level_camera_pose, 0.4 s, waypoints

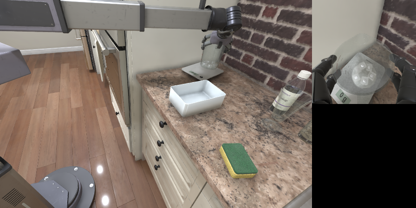R 337 238 821, 19 62 76, 97 0 -25, 113, tips 19 -67 147, 18 62 147, -18 57 147, -18 -60 147. Camera 1313, 4 63 78, 100 -7 0
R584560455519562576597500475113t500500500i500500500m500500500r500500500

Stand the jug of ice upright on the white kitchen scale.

R581559458515562577598500482098t500520504i500470501m500472500r500530501
